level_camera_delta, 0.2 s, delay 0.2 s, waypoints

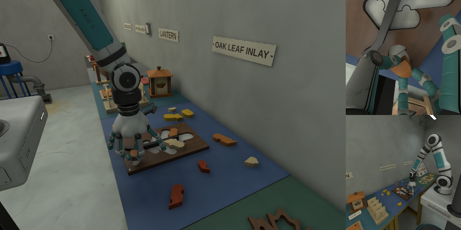R -124 388 461, 0 100 0, -4 0 -100, 27, tips 0 -21 146, 89 -29 145, 13 17 146, -13 17 146, -89 -29 146. Base. Camera 439, 0 48 88, 100 1 0

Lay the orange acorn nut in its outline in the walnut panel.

R500508500500500500485t500508496i500500500m495494496r504495497l500500500 B500501500
